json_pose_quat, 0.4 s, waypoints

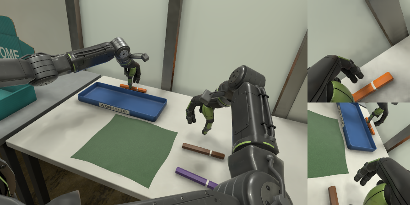R 594 -104 94, 0 0 -100, 29 96 0, 46, tips 15 17 124, 24 78 125, 6 77 125, -10 40 66, -21 39 60. L 708 326 40, 0 0 -100, -91 -42 0, 46, tips 15 -16 124, 24 -77 125, 6 -77 125, -10 -40 66, -21 -39 60. Base. Camera 86 -354 499, 64 56 -52, 68 -73 6
{"right": {"position": [0.594, -0.104, 0.094], "rotation": [0.002, 0.148, 0.989, 0.002], "gripper": 0.046, "thumb": [0.015, 0.017, 0.124], "index": [0.024, 0.078, 0.125], "middle": [0.006, 0.077, 0.125], "ring": [-0.010, 0.040, 0.066], "little": [-0.021, 0.039, 0.060]}, "left": {"position": [0.708, 0.326, 0.040], "rotation": [0.000, 0.842, -0.539, 0.002], "gripper": 0.046, "thumb": [0.015, -0.016, 0.124], "index": [0.024, -0.077, 0.125], "middle": [0.006, -0.077, 0.125], "ring": [-0.010, -0.040, 0.066], "little": [-0.021, -0.039, 0.060]}, "base": [0.000, 0.000, 0.000]}

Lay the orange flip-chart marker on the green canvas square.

{"right": {"position": [0.594, -0.104, 0.095]}, "left": {"position": [0.708, 0.326, 0.010], "rotation": [0.000, 0.841, -0.540, 0.002], "index": [0.024, -0.078, 0.125], "middle": [0.007, -0.077, 0.125]}}
